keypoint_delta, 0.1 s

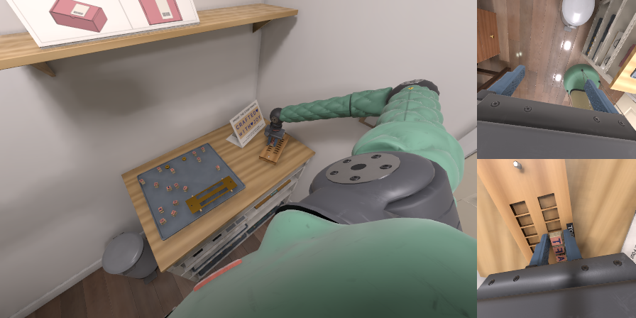R 217 739 757, 0 100 0, -88 0 48, 27. L -685 497 -30, 0 100 0, 78 0 62, 110. Base. Head -38 49. Camera 781, 0 76 65, 100 0 0

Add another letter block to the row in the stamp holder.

R500497500505500497494500503 L500500499500500501500500501 B500500500 E501500
